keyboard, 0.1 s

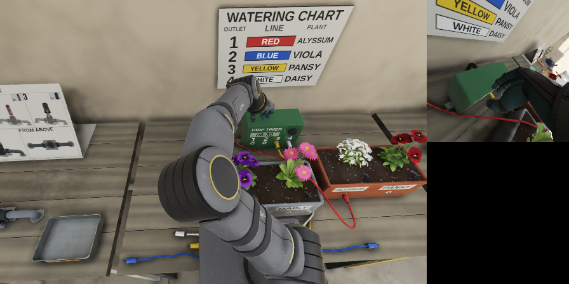R 156 511 483, -7 99 12, 90 1 43, 25, tips 13 21 104, 20 58 105, 5 58 105. Base. Head -3 53. Camera 1558, 0 80 60, 100 0 0

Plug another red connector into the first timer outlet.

> a15 f13 w13 q2
